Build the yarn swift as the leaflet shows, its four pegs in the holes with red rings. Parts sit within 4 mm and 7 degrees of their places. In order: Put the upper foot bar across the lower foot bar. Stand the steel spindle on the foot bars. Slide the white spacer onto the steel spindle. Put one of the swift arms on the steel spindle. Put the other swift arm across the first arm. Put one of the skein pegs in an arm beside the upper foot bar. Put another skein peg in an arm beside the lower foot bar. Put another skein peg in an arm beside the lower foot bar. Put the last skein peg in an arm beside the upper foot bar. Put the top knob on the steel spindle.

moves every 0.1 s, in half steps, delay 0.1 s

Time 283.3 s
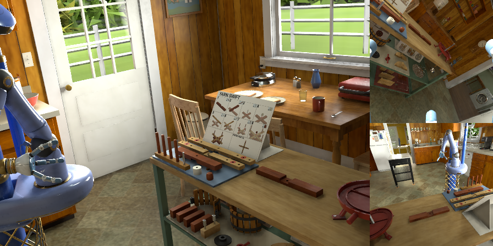C518 R361642597598507519520465409142t500418647i571541647m429541647e317564614

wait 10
B501499501
B504495502
B509489504
B513483506
B517478509
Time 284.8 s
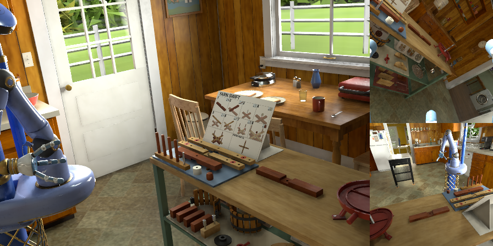C518 R365641595598507520521465409142t500418647i571541647m429541647e320564613

B521473511
B525469513
B529464514
B533459516
B536456518
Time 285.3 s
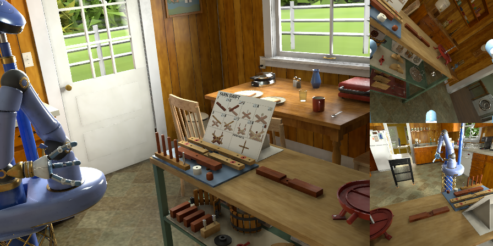C518 R384641585597507525525465410142t500418647i571541647m429541647e337564602

B539453519
B541450520
B542447521
B544445522
B546444522
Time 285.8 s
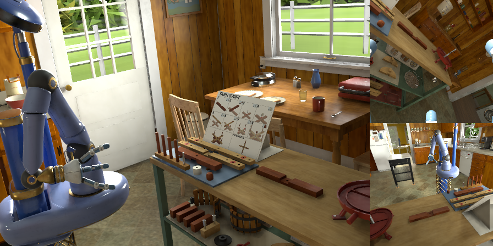C518 R417642571595507532532465412142t500418647i571541647m429541647e367564585

B546444523
B546443523
B546443523
B546444522
B545445522
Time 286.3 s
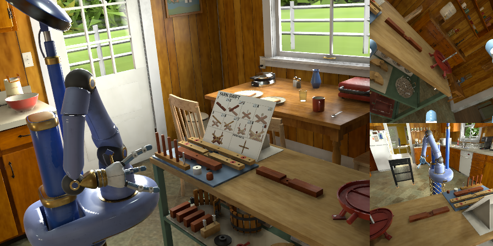C518 R455642558591507540540465415142t500418647i571541647m429541647e404564567

B543448521
B541450520
B538453519
B535456518
B532460516
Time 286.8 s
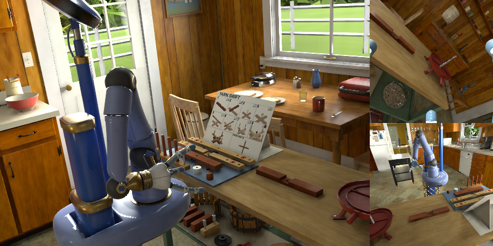C518 R487642550589507546545465418142t500418647i571541647m429541647e440564555

B529463515
B526468513
B522473511
B517478508
B513484506
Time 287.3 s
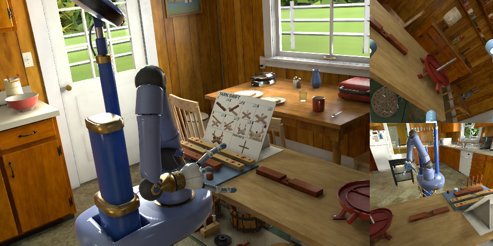C518 R513642545586507551550465421142t500418647i571541647m429541647e464564547

B509489504
hold
hold
hold
hold
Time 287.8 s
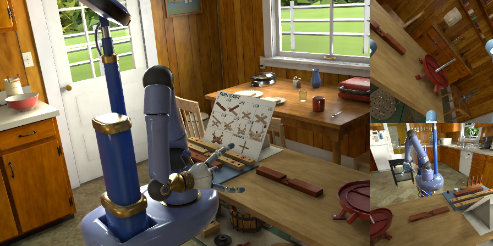C518 R517641544585507552550465421142t500418647i571541647m429541647e470564546

hold
hold
hold
hold
R507504505500494504500t500504500i497498500m503498500
R515510510501488506500t500509500i492495500m508495500
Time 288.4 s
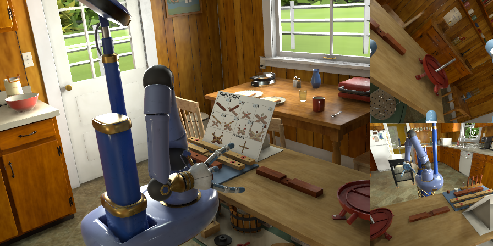C518 R518642544585507552551465421142t500418647i571541647m429541647e470564546

R523518517501480511500t500512500i490494500m510494500
R528524524499474516500t500510500i491495500m509495500
R533526528500472521500t500507500i491495500m509495500
R535526531498470522500t500505500i491495500m509495500
R536526533497468520500t500505500i491495500m509495500
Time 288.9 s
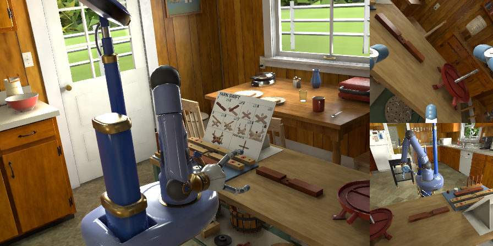C518 R524648551570518569571473435115t500433647i557533647m443533647e475564544

R534526534495468521500t500506500i491495500m509495500
R535524536493470522500t500507500i491495500m509495500
R534522539491470521500t500508500i491495500m509495500
R533522541490470519500t500508500i490494500m510494500
R534522543489470517500t500508500i490494500m510494500
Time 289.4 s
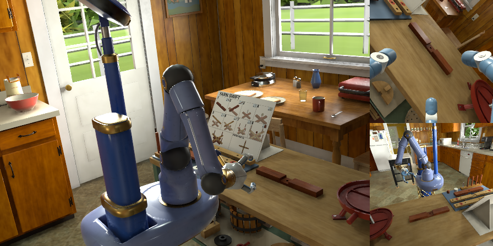C518 R532655561542533585591486461088t500444647i543525647m457525647e485565545

R533522546486470516500t500508500i496498500m504498500
R534520548486470516500t500508500i496498500m504498500
R534518552483470516500t500510500
R534516557482470514500t500505499i490494498m510494498
R532514560481470512500i499499500m501499500
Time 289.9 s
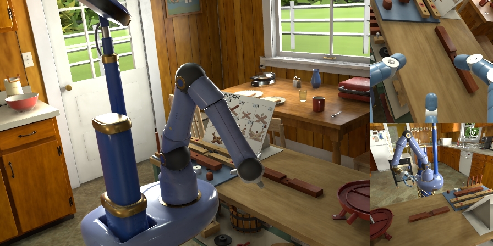C518 R540661574510549587599497490067t500457647i535520647m465521647e495565549

R532514565481472510500t500504499i497498499m503498499
R532514569479472507500t500502500i504502500m496502500
R530512575478470505500e528500528
R527508581478470505500
R526506588478472500500
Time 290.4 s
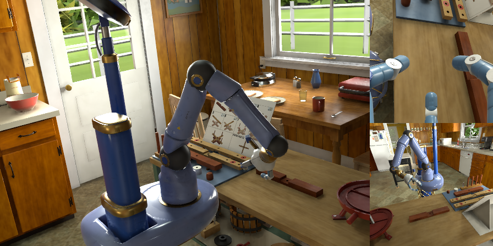C518 R548665593483564575598506518063t500460646i534519646m466519646e504566556

R522506597478472498500
R517506604479470495500
R509504608480472492500
R502504612482474491500
R496504613484474491500
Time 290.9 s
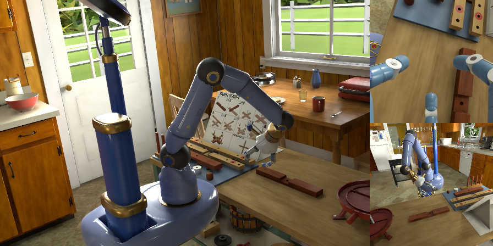C518 R551667619467578553590509542064t500460646i535520646m465520646e511566568

R491504611487476489500
R481502610489478488500
R474504609491480487500
R468506607493480486500
R462506604495480487500
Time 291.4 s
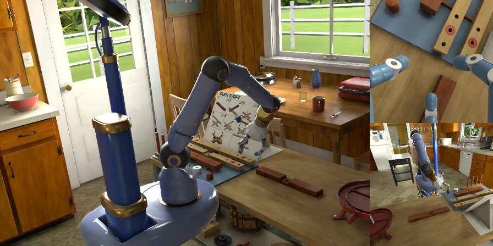C518 R547669649466587536580506560064t500460646i535520646m465520646e516568583

R456506600498482488500
R450510599500482487500
R446512594500484487500
R440512593501484488500
R435512586503484489500
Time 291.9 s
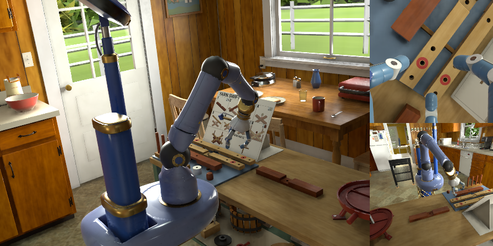C518 R533672675471591528569499573064t500460646i535520646m465520646e516570598

R431514584503486489500
R427514579503486489500
R422516575506486490500
R419516570507486492500e486514546
R416518567507486492500
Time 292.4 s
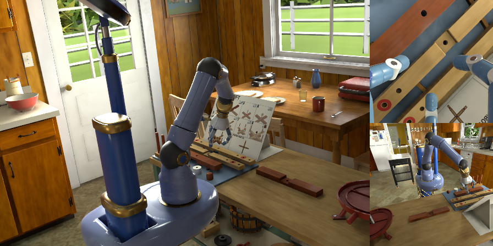C518 R514676696475593527557491582064t500460646i535520646m465520646e513573612

R412518564507486492500
R408518557508488494500
R413516550509488495500
R419516543507488496500
R437512531505492497500
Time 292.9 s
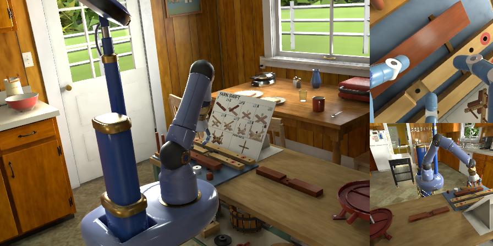C518 R490680712477593530546483587064t500460646i535520646m465520646e506577625

R456508519505496497500
R477502508
hold
hold
R502500499
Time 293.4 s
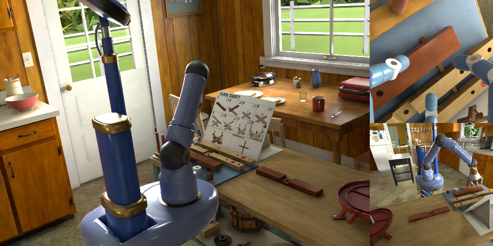C518 R482682716477592532543480588064t500460646i535520646m465520646e501578630

hold
hold
R498510492
R495522487500498500500
R496534488
R498542492t500502500i498499500m502499500
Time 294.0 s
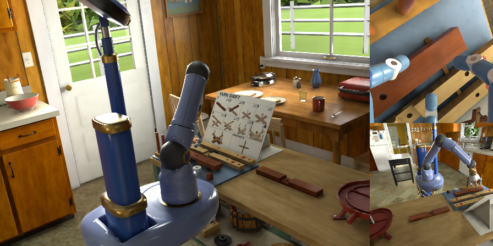C518 R482685714477592532543480588064t500460646i535520646m465520646e502578630

R500540496t500508500i493496500m507496500
R501530497t500511500i490494500m510494500
Rt500511500i490495500m510494500
R500504500t500505500i490495500
Rt500498500i490495500m498500500
